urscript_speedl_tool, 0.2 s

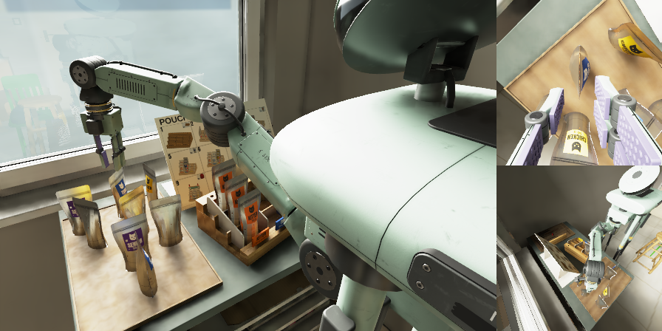R -383 396 757, 0 100 0, 99 0 -12, 31. Base. Camera 585, 0 48 88, 100 0 0

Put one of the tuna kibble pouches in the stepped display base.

speedl(in_tool([0.008, 0.000, 0.035, 0.00, 0.00, 0.00]), a=5)
rq_move(189)
set_base([0.000, 0.000, 0.00])
